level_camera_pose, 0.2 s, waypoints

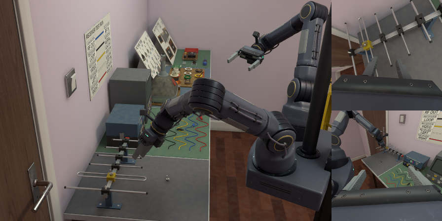R 355 600 1699, -69 28 -66, -71 -7 70, 110. L -98 806 1230, -55 83 -7, 45 37 81, 47. Base. Camera 958, 0 45 89, 100 -1 0
R589650675431528434429493570110 L476701558445583493545537581047 B500500500

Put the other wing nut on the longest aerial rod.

L481703559439579491531534589049
